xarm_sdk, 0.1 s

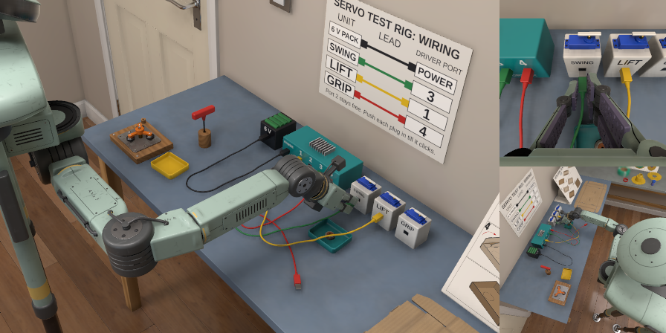R 822 -298 54, 71 15 -69, 22 -98 0, 13. Base. Camera 137 -1165 1013, 35 70 -62, 90 -44 0
arm.set_servo_cartesian([822.4, -298.3, 53.6, 179.9, -46.4, 12.5])
arm.set_gripper_position(91)
base.move(0.0, 0.0, 0.0)

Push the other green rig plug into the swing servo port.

arm.set_servo_cartesian([828.6, -296.9, 53.6, 179.8, -46.5, 12.4])
arm.set_gripper_position(0)
base.move(0.2, 0.0, 0.0)
